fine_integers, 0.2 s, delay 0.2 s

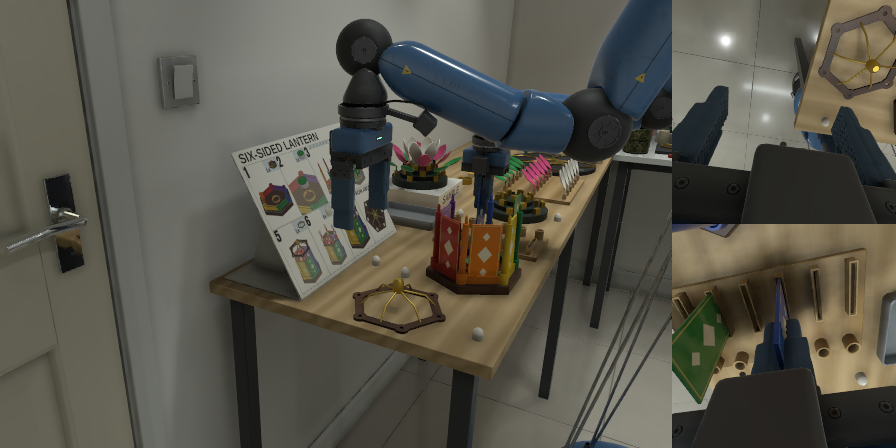R 455 -119 104, 0 -1 -100, 100 -1 0, 6. L 483 417 235, 0 0 -100, 0 -100 0, 94. Base. Camera 126 1092 489, 48 -81 -34, -86 -51 0
45522,-11887,10440,22324,22052,-80,640,48266,41738,23468,31416,1,-9,9400,0,0,0

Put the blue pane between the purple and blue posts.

45394,-11390,16034,24770,19407,257,372,48254,41736,23480,31416,0,-3,9400,6,2,0
